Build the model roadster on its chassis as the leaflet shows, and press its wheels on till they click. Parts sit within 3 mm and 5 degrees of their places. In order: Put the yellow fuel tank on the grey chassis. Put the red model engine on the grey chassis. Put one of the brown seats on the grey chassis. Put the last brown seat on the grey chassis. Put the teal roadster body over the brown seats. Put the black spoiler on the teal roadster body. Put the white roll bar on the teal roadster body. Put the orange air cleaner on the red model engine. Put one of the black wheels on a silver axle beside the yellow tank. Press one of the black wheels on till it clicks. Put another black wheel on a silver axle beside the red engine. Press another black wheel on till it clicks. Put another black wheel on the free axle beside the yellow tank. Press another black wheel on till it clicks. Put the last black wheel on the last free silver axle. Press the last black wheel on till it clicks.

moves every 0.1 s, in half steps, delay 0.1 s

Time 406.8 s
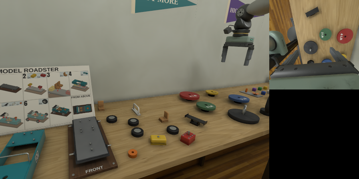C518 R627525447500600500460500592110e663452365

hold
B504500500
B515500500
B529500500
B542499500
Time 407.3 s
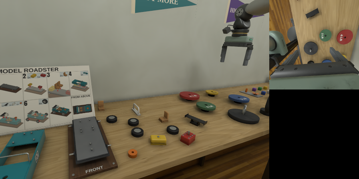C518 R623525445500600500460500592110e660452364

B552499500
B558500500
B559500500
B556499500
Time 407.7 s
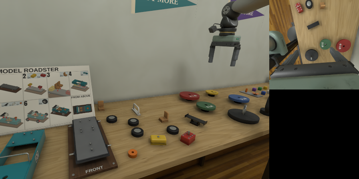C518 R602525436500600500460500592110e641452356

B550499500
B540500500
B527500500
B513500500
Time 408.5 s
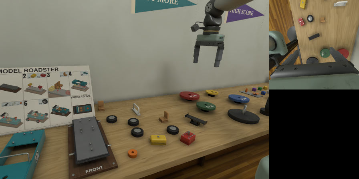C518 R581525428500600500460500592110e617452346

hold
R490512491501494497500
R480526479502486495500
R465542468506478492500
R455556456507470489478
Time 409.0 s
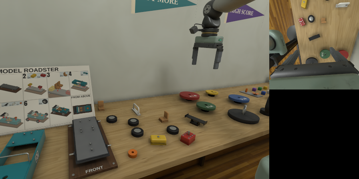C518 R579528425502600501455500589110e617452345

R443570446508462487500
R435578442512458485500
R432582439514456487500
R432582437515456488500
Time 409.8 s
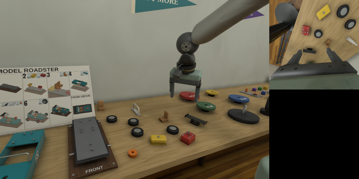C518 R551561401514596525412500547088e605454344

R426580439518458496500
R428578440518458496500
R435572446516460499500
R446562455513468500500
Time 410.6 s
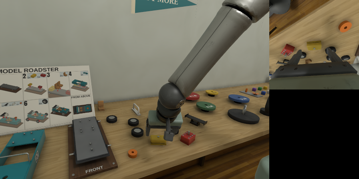C518 R527590382500588548400500499088e577464340

hold
hold
hold
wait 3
R500510506
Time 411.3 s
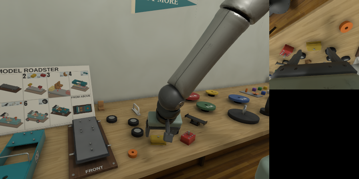C518 R527590382500588548400500499088e577465340

R501522515
R498532520
R499536522
R500532519
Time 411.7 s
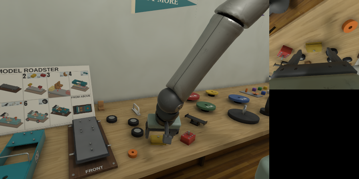C518 R527594385500588548400500499088e573467341

R500524513
R500512506e493506509
hold
hold
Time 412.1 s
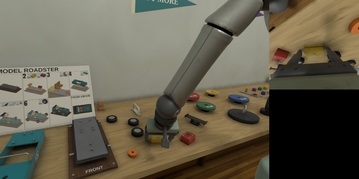C518 R527600388500588548400500499088e569470343

hold
R500500500500500500470
hold
hold
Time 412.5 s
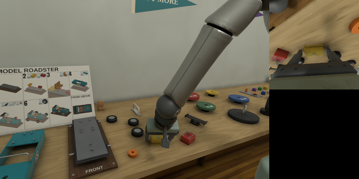C518 R527600388500588548400500499070e569470343

hold
hold
R500500500500500500493
R500500500500500500504
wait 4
R500484500
R494468500
R474456505500496500500
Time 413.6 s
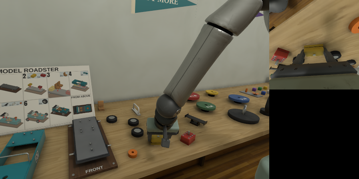C518 R527599388500588548400500499064e570469343

R445452513500492500500
R414462519500488500500
R391474523500486500500
R381480524500484500500
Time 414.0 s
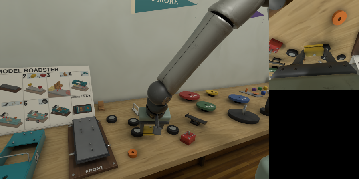C518 R515589391497588548400500494064e572468346

R380480525501482502500
R380480525501482502500
R377480524501484502500
R380480525501484502500
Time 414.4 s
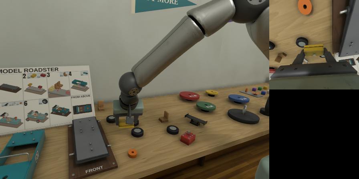C518 R489585396492588547402501481064e563477352

R380480525501482502500
R380480525501482502500
R381482524501484502500
R397494519501486502500
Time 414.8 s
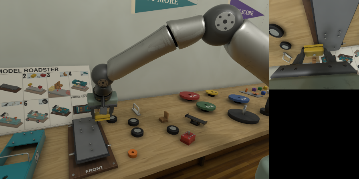C518 R463580402486588545405500469064e552492358

R419506516501488502500
R454520508
R484528503
R496518501
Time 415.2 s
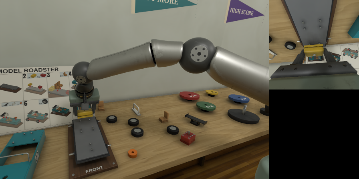C518 R445581406482588544408500462064e543510361

hold
hold
R502500499
hold
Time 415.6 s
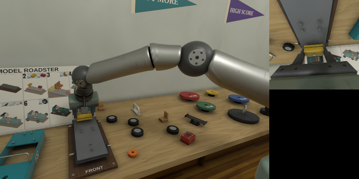C518 R445583406481588544408500462064e542512361

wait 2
R500502500
R502506499
R502508499
R502508499502500499500
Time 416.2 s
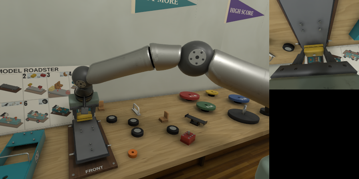C518 R445584406481588544408500462064e542512361

R500510500
R500512500
R500512500
R500510500
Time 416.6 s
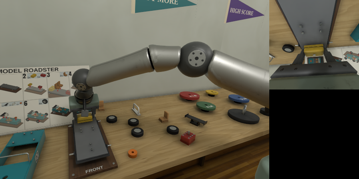C518 R445586406482588545408500462064e542512360

R500508500
hold
hold
R500504500500500500510
R500500500500500500509
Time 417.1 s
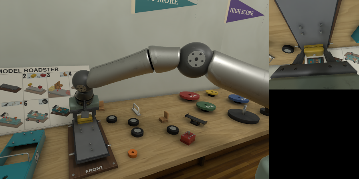C518 R445587406482587545408500462064e542513360

hold
hold
hold
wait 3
R502484493
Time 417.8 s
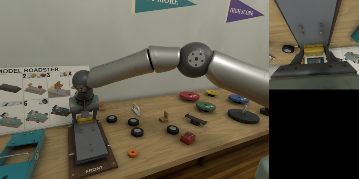C518 R445587406482587545408500462073e542513360

R507466483
R515444471
R527434463500504500500
R562444464497516499500
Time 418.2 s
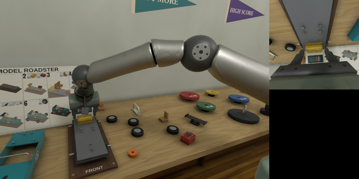C518 R447580402481587545408500462073e544506359

R596466471497528497500
R619492484495538498500e557416489
R628512491496542499492e557428493
R631522495496542499500
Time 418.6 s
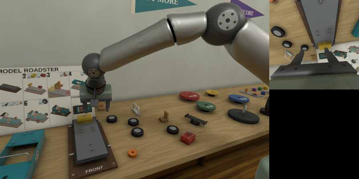C518 R466572395490588546402500479073e554487354

R631522493493544498500
R629522493493544498500
R631522493493544498500
R630522491494544500500
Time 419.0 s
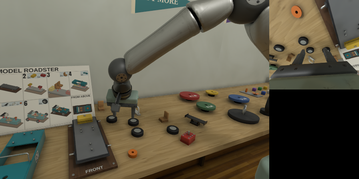C518 R494577394504590543401499511065e566475352

R628522491496542499500
R629522493496542499500
R628520491494544502500
R626520492494544502500
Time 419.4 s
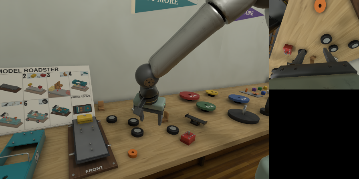C518 R522581391516592536409500542065e576467349

R624520491496542501500
R609518492496536501500
R591516494496530501500
R561520498498520501500
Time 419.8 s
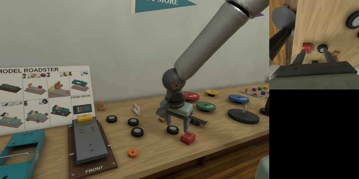C518 R549585389524593527426499567065e586461348

R530522502
R511516502499502498500
hold
hold
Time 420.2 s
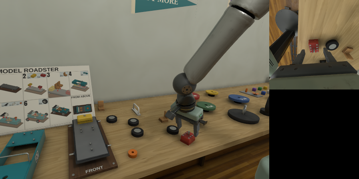C518 R557589389526594524433500574065e587461349

hold
hold
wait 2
R503510503
R506524506
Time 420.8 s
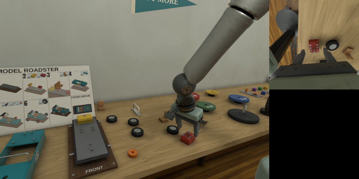C518 R557590389526593524433500574065e587461349

R510536509
R510542511
R510536509
R506524506
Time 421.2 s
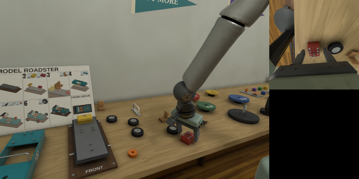C518 R560598391527593524433500574065e582464352

R503512503
hold
R500500500
R500500500501500502470
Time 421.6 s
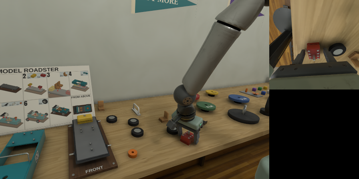C518 R560600392526593524433500574065e579465353

hold
hold
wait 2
R500500500499500498493
R500500500499500498504
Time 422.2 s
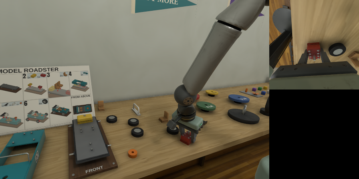C518 R560600392526594524433499574039e580465353

hold
hold
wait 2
R500484500
R496466499
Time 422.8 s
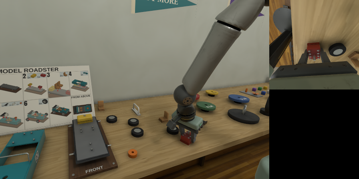C518 R560600392527593524433500574039e580465353

R474454492500490500500
R443454482500478500500
R412464471500468500500
R389478467500460500500
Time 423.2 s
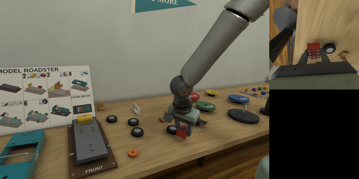C518 R551590389523594527425500566039e585462350

R381484463500456500500
R381484461500454500500
R381482461501456502500e466520499
R379484462501456502500
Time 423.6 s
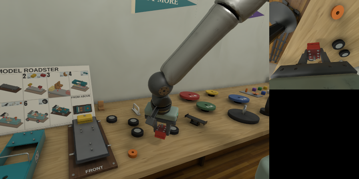C518 R525586381514593533407501538039e578465347

R379484462500456500500
R378484460500454500500
R378482460499454503500
R381482461499456503500
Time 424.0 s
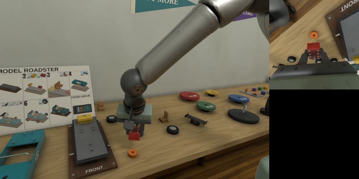C518 R498582373502593536400501504039e569471347

R381482461501456502500
R382486460501456502500
R397494466501462502500
R419508473501470502500
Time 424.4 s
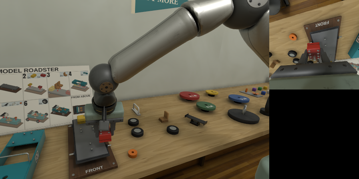C518 R472579364490594534404500472039e559480347

R454522482500482500500
R483528495
R498518501
hold
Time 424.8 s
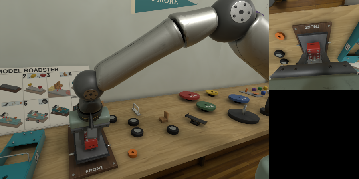C518 R464583361487593533408500461039e552487347

hold
R501500502
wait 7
R501502502
R501506502
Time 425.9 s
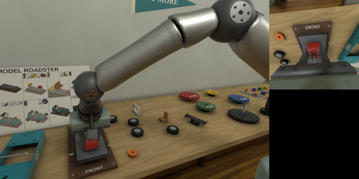C518 R464584362486593533408500461039e552487347

R500508500
R500508500500498500500
R500510500
R500510500
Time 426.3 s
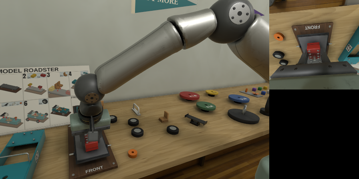C518 R464585362486593533408500461039e552488347

R500510500
R501512502
R501508502
R500506500
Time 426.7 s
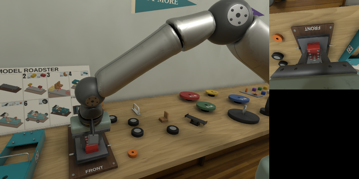C518 R464587362486594533408500461039e551489347

hold
R500500500500500500500
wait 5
R502500499500500500510
R503500501500500500509
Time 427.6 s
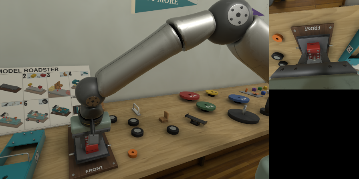C518 R464587362486594532408500461039e551489347

hold
hold
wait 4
R497500499
hold
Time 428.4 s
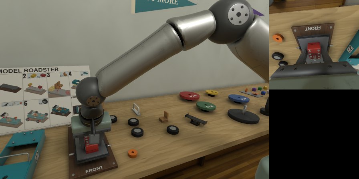C518 R464587362486594533408500461048e552488347

hold
hold
R500486500
R501468497
R502448495
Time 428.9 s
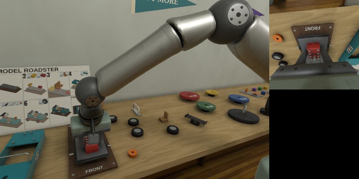C518 R464586361486594532408500461048e552488347

R502438493
R502446495
R502462495
R501482497
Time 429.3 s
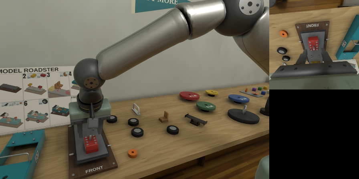C518 R464574360486593532408500461048e556483346

hold
hold
hold
B500499499
B500499493
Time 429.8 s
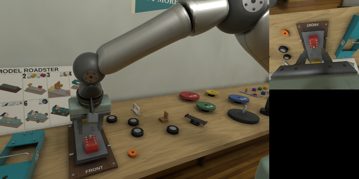C518 R465572360486594532408500461048e556482346

B500501480
B500501465
R501500502 B500499452
B500499442
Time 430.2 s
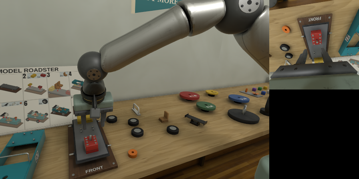C518 R466572369488593533406500466048e557482350

B500501435
B500501430
B500499428
B500499430
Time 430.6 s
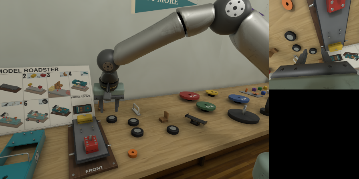C518 R476572402494594535401500485048e562482365

B500500435
B500501442
B500500452
B500499464
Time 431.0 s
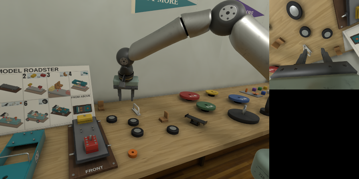C518 R493572433502594535400500505048e569482380

B500500478
hold
hold
hold
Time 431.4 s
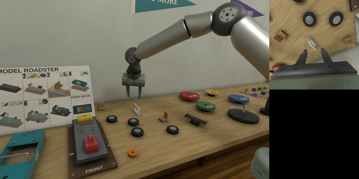C518 R501572443504594535401500512048e573482385

hold
hold
R487506505504494499500
R472512510508488499530
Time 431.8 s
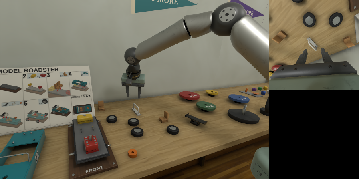C518 R500572443504593536401500512048e572482384

R451522517513482500500
R435528525517474500500
R415536530522466503500
R404540533527462503500
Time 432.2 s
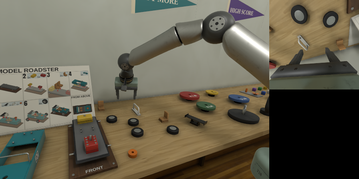C518 R488577447498589545400500495078e566489385

R396542536527460505500
R395540534528460507500
R411536529524464509500
R428530525518472509500
